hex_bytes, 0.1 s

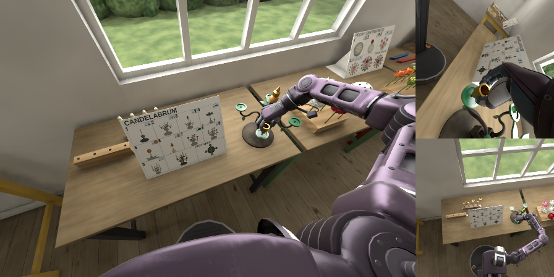R 238 476 387, 2 100 3, -99 2 -15, 23, tips 12 21 104, 20 56 105, 5 57 106, -9 36 47, -18 35 43. Base. Camera 697, 0 82 57, 100 0 0

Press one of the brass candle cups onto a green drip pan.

80180581E800800800E7B800800800800800800800800800800800800800800800800800800
